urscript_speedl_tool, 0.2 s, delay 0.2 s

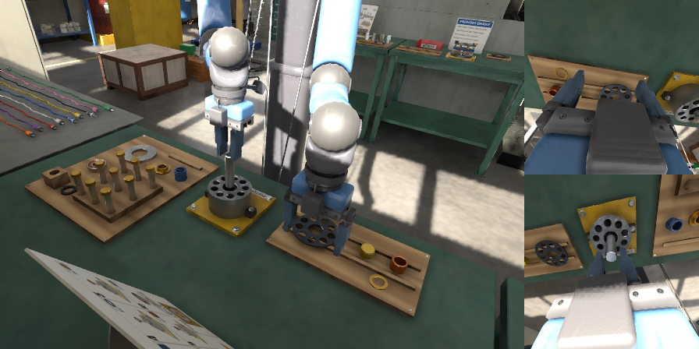R -56 357 633, 0 100 0, -84 -1 55, 30. L 119 420 439, 0 100 0, -84 0 55, 94. Base. Camera 516, 3 55 83, 100 -5 0

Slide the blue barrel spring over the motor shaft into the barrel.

speedl(in_tool([-0.008, 0.155, 0.068, 0.01, 0.01, 0.00]), a=5) # right
rq_move(175) # right
speedl(in_tool([0.000, 0.000, 0.000, 0.00, 0.00, 0.00]), a=5) # left
rq_move(0) # left
set_base([0.000, 0.000, 0.00])
